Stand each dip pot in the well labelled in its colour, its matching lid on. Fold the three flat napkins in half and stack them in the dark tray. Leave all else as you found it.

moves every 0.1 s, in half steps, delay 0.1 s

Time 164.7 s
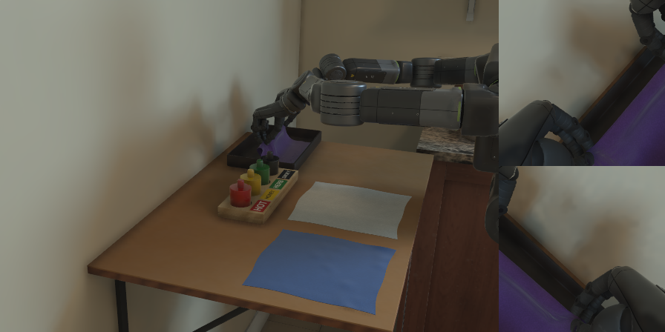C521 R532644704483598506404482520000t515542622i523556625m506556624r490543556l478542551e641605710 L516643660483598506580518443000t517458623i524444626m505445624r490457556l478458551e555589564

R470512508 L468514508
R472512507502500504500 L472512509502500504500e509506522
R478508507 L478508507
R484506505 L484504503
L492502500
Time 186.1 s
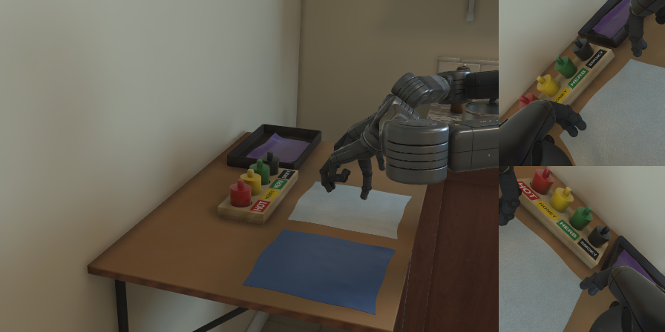C521 R576645611500600500402499521096t515492624i524602625m506602625r490540566l479539560e649607668 L561643566500600501582500442065t515493624i523413625m506414625r490460567l479461560e572585473

R495550482 L497526482i500505500m500505500
R500546494 L500520496t500496500i500505500m500505500
R502536502 L502512502t500496500i500505500m500504500
R502528502 L502508502t500495500i500502500r500500499l500500499
R502518500 Lt500488499i500505500m500505499r500500497l500500498
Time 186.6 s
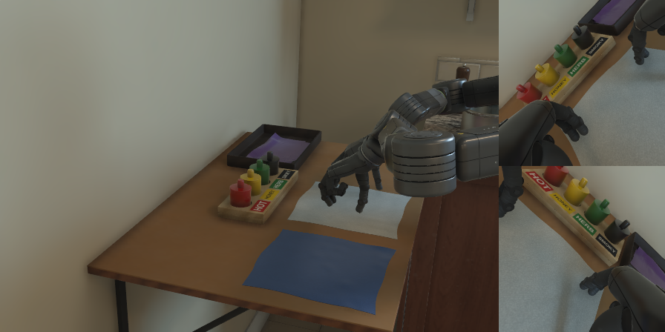C521 R575655609499600500402499521096t515492624i524602625m506602625r490540566l479539560e648612666 L560648564500600500582500442052t515486624i523420625m506420625r490460566l479461560e573587471

R502510500 L502500500t500499500i500501500m500501500r500500499l500501500
Lr500500501l500500501
R502500500 Ll500500501
L502498500t500503500
hold
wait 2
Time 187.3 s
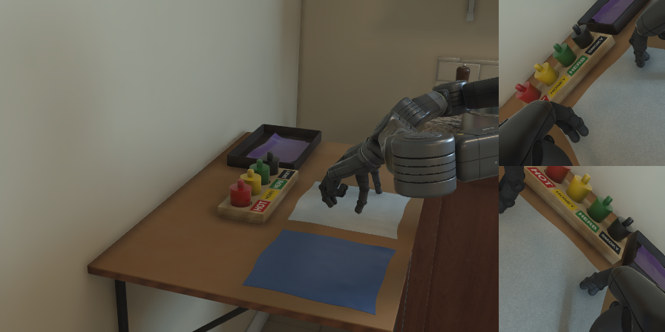C521 R575656608499600500402499521096t515492624i524602625m506602625r490540566l479539560e649612666 L560648564500600500582500442050t515486624i523421625m506421625r490460566l479461559e573587471

hold
L502496502
hold
Rt501499500
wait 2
Rt500503501i500499500m500498500
Rt500512503i499495502m500494501r500500498l500501498
Rt500520503i499491502m500490500r500500497l500500497
Rt500521503i499491502m500489501l501500497
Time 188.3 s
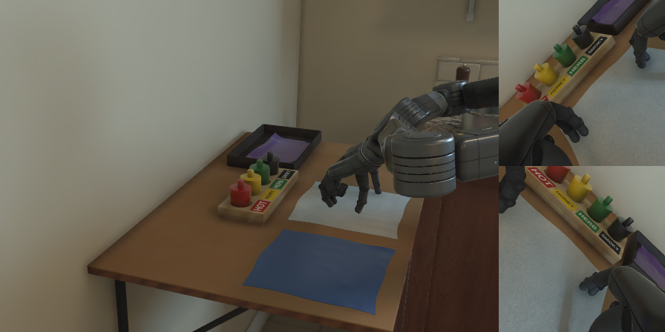C521 R575656608499600500402499521086t515498626i523598627m506599626r490540564l479539558e649612666 L560648564500600500582500442050t515486624i523421625m506421625r490460566l479461559e573587471

Rt501519501i500492501m500490500r500500497l501500497
Rt501516500i500493500m500494500r500500497
Rt501512500i500496500l500500498
Rt501506499i500499499m500499500r500500497l500500498
Rt501502499i500502499m500502500l500500498
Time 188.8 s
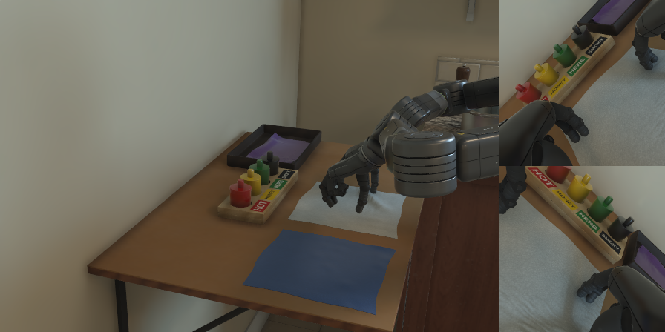C521 R575656608500600500402500521066t515508626i523589627m506589626r490540560l479539555e648612666 L560648564500600500582500442050t515486624i523421625m506421625r490460566l479461559e573587471

Rt501501499
Rt500497499i500504499m500504500r500500502l500500502
Rt500493499i501505499m500506500r499501505l500500505
Rt500491499i501505499m500507500
Rt500491499m500506500r500500504l500500503
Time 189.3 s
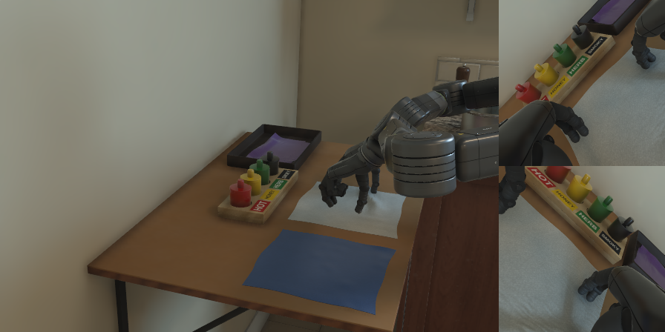C521 R575656608499600500402499521077t515502625i524595626m506592625r490541563l479539558e648612666 L560648564500600500582500442050t515486624i523421625m506421625r490460566l479461559e573587471

Rt501493499m500507500r500500502l500500502
Rt501497500r500500502
Rt500499500m500506500
Rt500504501i500498500m500499500
Rt500510501i499496501m500495500r500500499l501500499
Rt500518501i499492501m500491500r500500497l501500497
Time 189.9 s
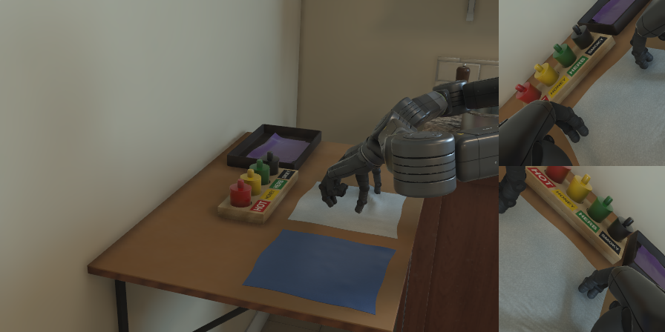C521 R575656608499600500402499521084t515496624i524595625m506596625r490541566l478539559e649612666 L560648564500600500582500442050t515486624i523421625m506421625r490460566l479461559e573587471

Rt500521501i499491501m500489500
Rt501520500i500492500m500490499r500500497
Rt501516499i500494499m500493499r500500497l501501497
Rt501509499i500497499m500497500
Rm500498500r500500498l500500498
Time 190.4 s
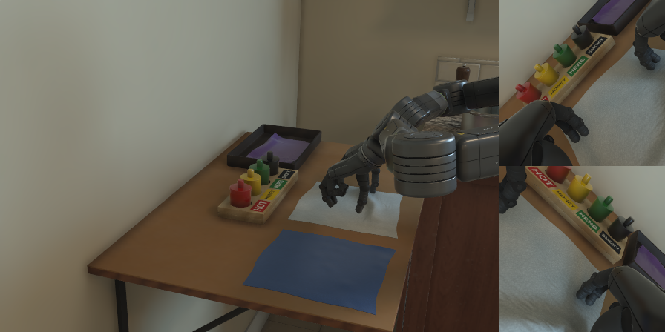C521 R575656608500600500402500521055t515513625i523583626m506583624r490540561l479540555e648612666 L560648564500600500582500442050t515486624i523421625m506421625r490460566l479461559e573587471

Rt500500499i500502500m500501501r500500501l501500501
Rt500495500i501505500m500505501r500500502l500500503
Rt500491500i501507500m500508501
Rt500491500m500508500r500500502l500500503
Rt500490500m500507500r500500502
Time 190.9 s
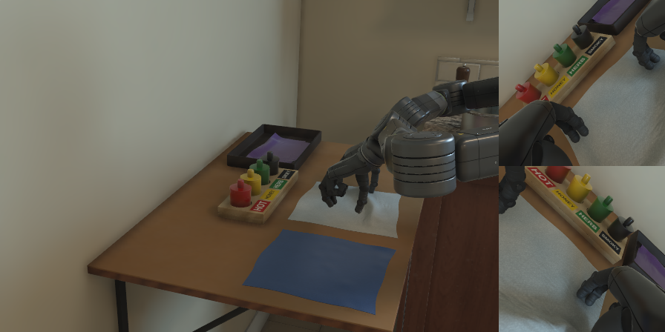C521 R575656608500600500402500521063t515510625i524588625m506586625r490540562l479540557e648612666 L560648564500600500582500442050t515486624i523421625m506421625r490460566l479461559e573587471

Rt500491500m500505500r500500502l500500502
Rm500504500r500500502
Rt500498500i500498500m500499500r500500502l500499501
Rt500507500i500497500m500497500r500500501
Rt500516500i499493501m500493500r500500498l500500498
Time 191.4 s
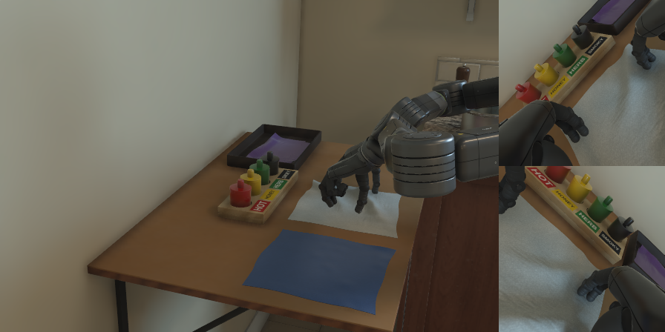C521 R575656608499600500402499521073t515502625i524589625m506591625r490540566l479539560e648612666 L560648564500600500582500442050t515486624i523421625m506421625r490460566l479461559e573587471

Rt501525498i499491500m500489499r500500497l501500497
Rt501524498i499491500m500489499r500500497
Rt501520498i500491499m500491499r500500497l501501497
Ri500492499m500493499l500500498
Rt500499500i500496499m500498500r500500499l500500499
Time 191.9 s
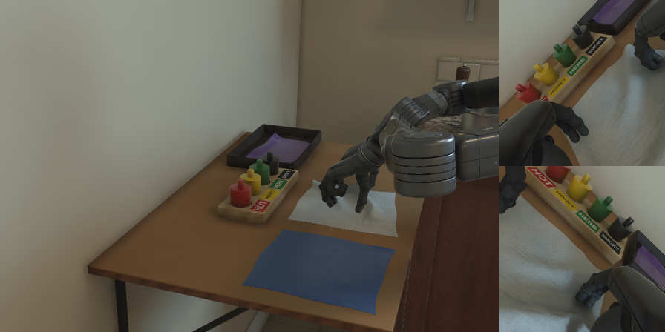C521 R575656608499600500402499521036t516527623i523579625m506578624r490540562l479540556e648612666 L560648564500600500582500442050t515486624i523421625m506421625r490460566l479461559e573587471

Rt499488501i500503500m500504501r500500502l500500502
Rt499482501i500507500m500509501l500500503
Rt499482501i501508500
Rt500483501r500500502l500500502
Rt500486500i500502500r500500502
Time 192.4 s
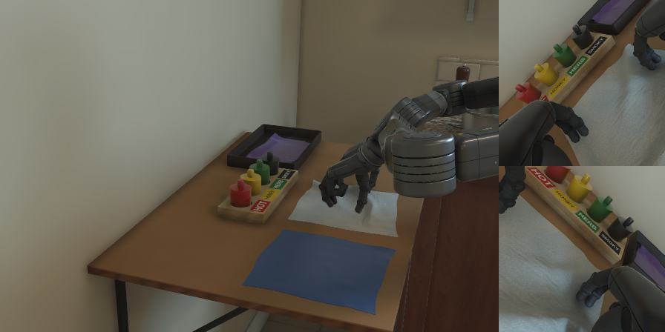C521 R575656608499600500402499521053t515515624i524584625m506584625r490540563l479539558e649612666 L560648564500600500582500442050t515486624i523421625m506421625r490460566l479461559e573587471

Rt500488500r500500502l500500501
Rm500500501r500500502
hold
Rt500499500i500499500
Rt500509501i500496501m500497500r500500499
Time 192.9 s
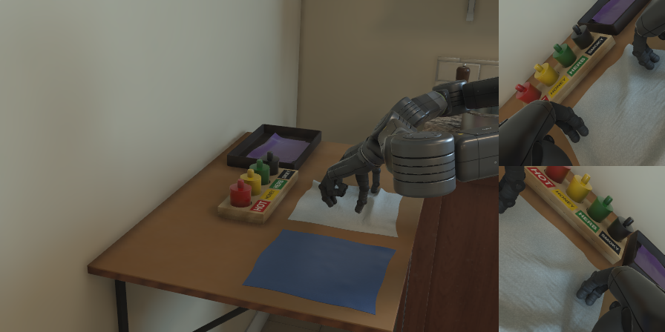C521 R575656608499600500402499521067t515503624i524585625m506585625r490540566l478539559e649612666 L560648564500600500582500442050t515486624i523421625m506421625r490460566l479461559e573587471

Rt501517500i500493500m500494499r500500497l501500498
Rt501523499i499491500m500491499
Rt501520498r500500497l501500497
Rt501514499i500495500m500495500r500500497
Rt500490500i501509500m500508501r500500502l500500502
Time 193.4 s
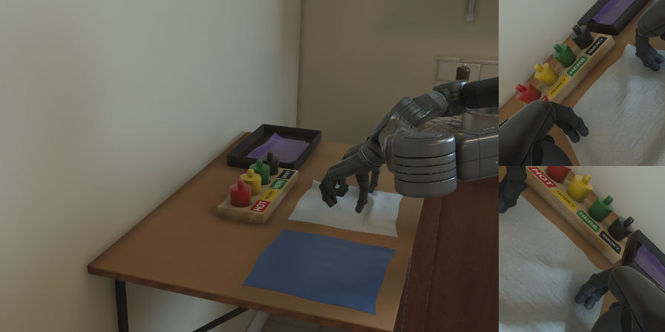C521 R575656608500600500402500521039t516522624i523575625m506576624r490540563l479539557e649612666 L560648564500600500582500442050t515486624i523421625m506421625r490460566l479461559e573587471

Rt499484501i501511500r500500502
Rt499483501i501513500
Rt499486500i500506500r500500502
Rt500489500i500501500m500502500l500500501
Rt500491500i500498500m501502500
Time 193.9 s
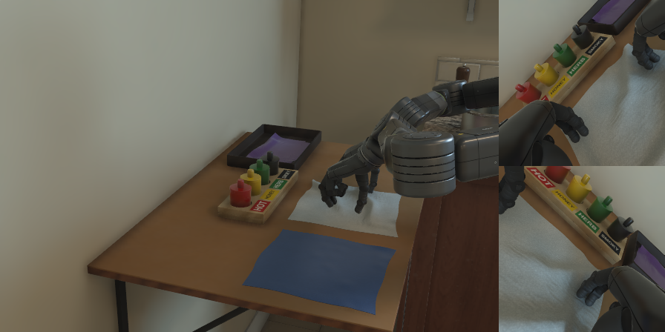C521 R575656608499600500402499521061t515509624i524587625m506584625r491540565l479539559e648612666 L560648564500600500582500442050t515486624i523421625m506421625r490460566l479461559e573587471

Ri500497500
Rt500497500
R502500500
R500500500t500498499
R500500502t500499499
R498500502
R496500502t500501500
Rt500504501m499502501
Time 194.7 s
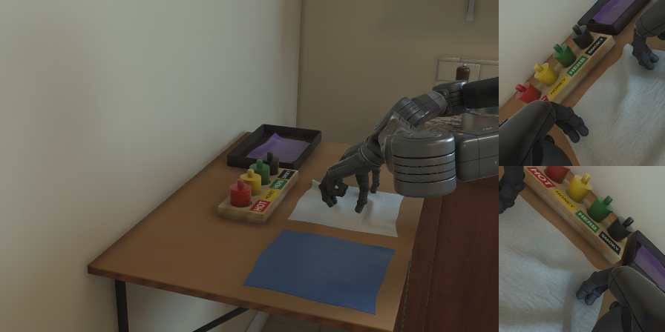C521 R574656609499600500402499521064t515505624i524583625m507584625r491540566l479539560e648612666 L560648564500600500582500442050t515486624i523421625m506421625r490460566l479461559e573587471

R496500502i500501500
R496500502t500505501
R494500502t500506500
R494500502t500507500
R494500502m500503501
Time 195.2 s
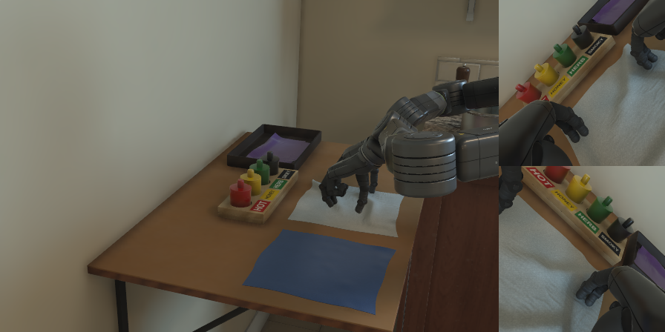C521 R573656609500600500402499521062t515506624i524584625m506583625r491540566l479539560e648612665 L560648564500600500582500442050t515486624i523421625m506421625r490460566l479461559e573587471

R494500502t500506500
Rm500504501
R496500502t501505500
R496500502
Rm500505501
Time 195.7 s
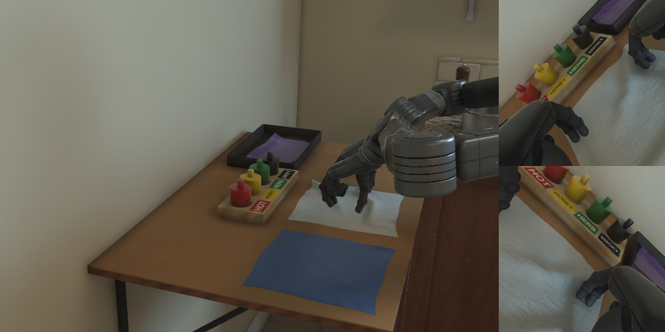C521 R572656609499600500402499521058t515510624i524584625m506583625r491540566l479539560e648612665 L560648564500600500582500442050t515486624i523421625m506421625r490460566l479461559e573587471

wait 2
Rt500502500
Rt500501500
Rm501505500
R500500500500500502500
hold
R500498500t500501500
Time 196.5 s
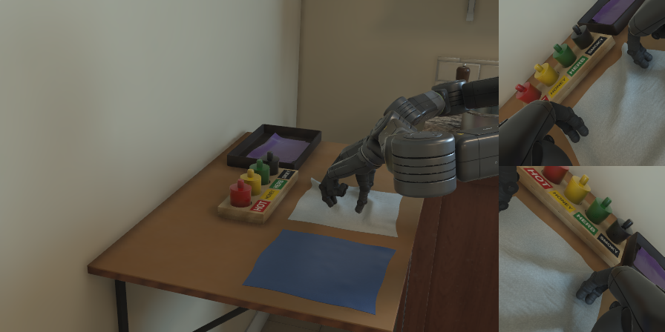C521 R572656609499600500402499521060t515511624i524584625m507588626r491540566l479539560e648612665 L560648564500600500582500442050t515486624i523421625m506421625r490460566l479461559e573587471

R498498500m500498500
R496498500500500502500t501500500m499497500
Rm499497500
R498498500t500501500
R498500502
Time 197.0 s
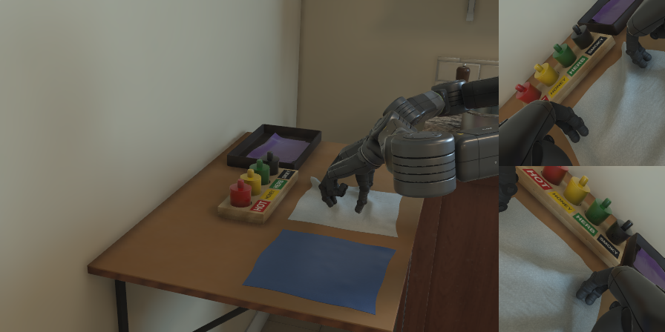C521 R571656609499600500402499521061t515509624i524584625m506585626r491540566l479539560e647612665 L560648564500600500582500442050t515486624i523421625m506421625r490460566l479461559e573587471

hold
R498498502
R498498500
R496500500t500504500
hold
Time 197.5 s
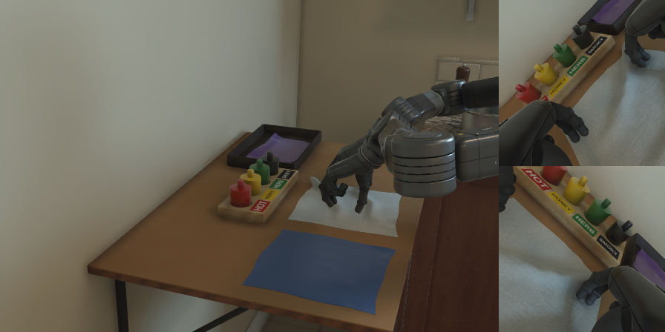C521 R570656609498600500402498521061t515508624i524584625m506585626r491540566l479539560e647612665 L560648564500600500582500442050t515486624i523421625m506421625r490460566l479461559e573587471

R498498502
hold
Rt501504500
hold
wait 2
R502500500
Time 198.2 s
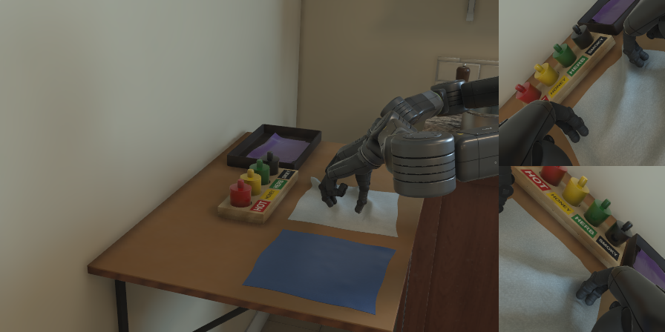C521 R570656610498600500402498521059t515511624i524584625m506585626r491540566l479539560e647612665 L560648564500600500582500442050t515486624i523421625m506421625r490460566l479461559e573587471

R502500502
hold
Rt500501501
R502500502
Rt500500501
hold
Rt499500500
Rt499500499
hold
hold
Rt499499500
hold
hold
Rt498499500
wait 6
Rt497498500
hold
hold
hold
Rt498498499
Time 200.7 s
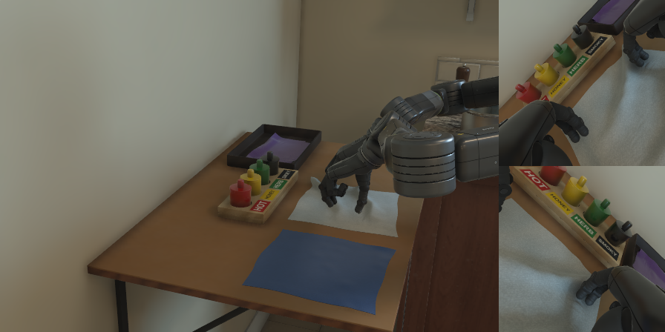C521 R570656610498600500402498522060t515509624i524584625m506585626r491540566l479539560e647612665 L560648564500600500582500442050t515486624i523421625m506421625r490460566l479461559e573587471

hold
hold
hold
hold
hold
Rt499499501
hold
hold
Rt499499500
hold
Rt500499500
hold
hold
hold
hold
hold
hold
hold
hold
hold
Rt501500500
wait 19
Rt500501500
hold
hold
hold
hold
hold
hold
hold
hold
hold
hold
hold
hold
hold
hold
R500500500
Re500508502
Le498494504
